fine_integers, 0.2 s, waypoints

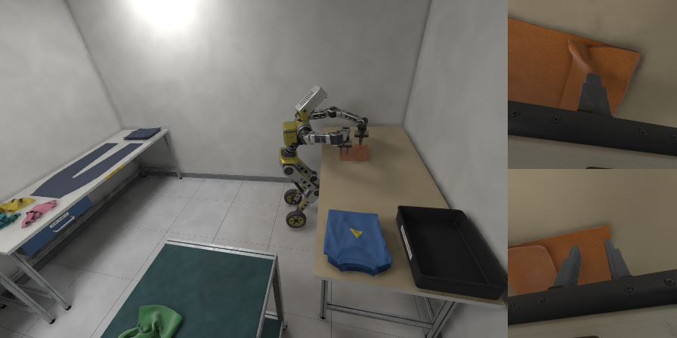R 359 -200 857, 0 0 -100, -98 21 -1, 36. L 543 -33 849, -1 0 -100, 98 -21 -1, 0. Base. Camera -172 -1970 1913, -11 84 -54, 99 5 -13
35899,-19980,85660,-19712,24431,-74,3583,54325,-3278,84909,-24419,-19694,104,0,0,0,0

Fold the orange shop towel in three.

35887,-19957,85672,-19710,24430,-67,3583,54436,-3203,83709,-24453,-19735,18,18,2,6,0
